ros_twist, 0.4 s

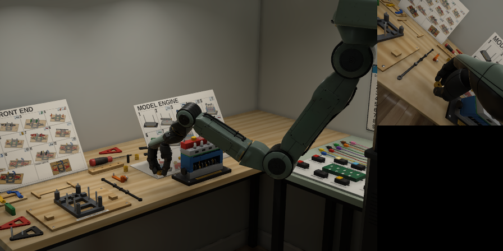R 660 280 900, 1 0 -100, 99 11 1, 16, tips 20 39 148, 31 75 150, 8 74 150, -14 52 68. Base. Camera -873 1419 1648, 74 -61 -29, -64 -77 0

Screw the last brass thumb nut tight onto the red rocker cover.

twist: {linear: {x: 0.034, y: -0.148, z: 0.179}, angular: {x: 0.01, y: 0.01, z: 0.36}}
gripper: {position: 0.001}
thumb: {thumb_x: 0.000, thumb_y: 0.000, thumb_z: 0.000}
index: {index_x: 0.000, index_y: 0.000, index_z: 0.000}
middle: {middle_x: 0.000, middle_y: 0.000, middle_z: 0.000}
ring: {ring_x: 0.000, ring_y: 0.000, ring_z: 0.000}
cmd_vel: {linear: {x: 0.000, y: 0.000}, angular: {z: 0.000}}
